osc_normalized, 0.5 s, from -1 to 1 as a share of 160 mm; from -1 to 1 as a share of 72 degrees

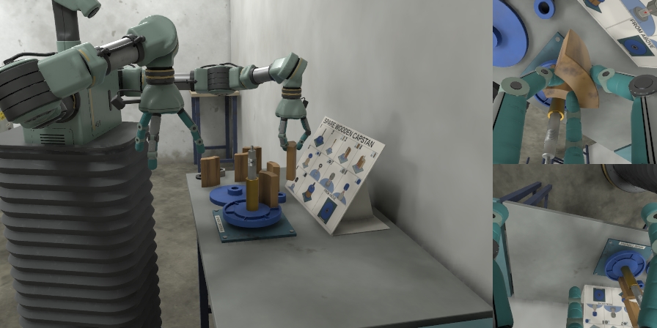R 384 -320 327, 0 0 -100, 0 100 0, 142, tips 0 -82 147, 71 41 147, -71 41 147. L 644 137 226, -1 0 -100, 100 4 -1, 28, tips 0 27 147, 17 -10 147, -16 -11 147. Base. Camera 678 -1242 599, -12 95 -30, 99 12 0

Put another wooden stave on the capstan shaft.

[-0.001, -0.005, -0.001, 0.000, 0.000, 0.000, -1.00, 0.000, 0.000, 0.000, 0.000, 0.000, 0.000, 0.000, 0.000, 0.000, -0.144, -0.635, -0.173, 0.005, 0.003, -0.142, 0.81, 0.000, 0.000, 0.000, 0.000, 0.000, 0.000, 0.000, 0.000, 0.000, 0.000, 0.000, 0.000]
